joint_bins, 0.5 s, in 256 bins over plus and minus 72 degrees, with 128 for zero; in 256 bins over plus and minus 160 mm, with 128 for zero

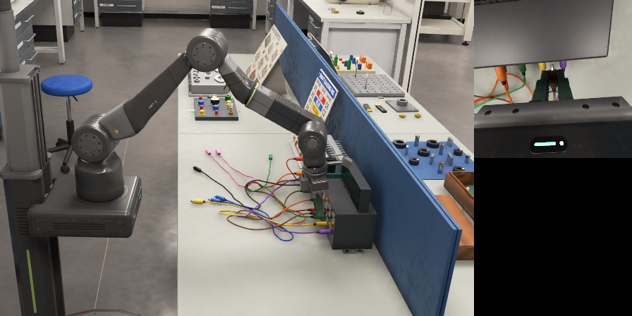R joints 9 55 60 2 55 -14, 708 -162 947, 16 1 -99, 7 -100 0, 13. Torso joints 507. Base. Camera 420 -1662 1786, 3 91 -41, 100 -2 3

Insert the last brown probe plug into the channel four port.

128 130 123 128 132 128 0 128 128 128 128
